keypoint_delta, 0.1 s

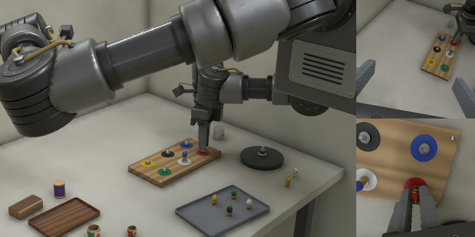R 91 724 1429, 0 100 0, 32 0 95, 12. L -189 492 1213, 28 61 74, 90 11 -43, 110. Base. Camera 771, 1 42 91, 100 -3 0

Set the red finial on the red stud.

R500502500496500490503500509 L500500501 B500500500
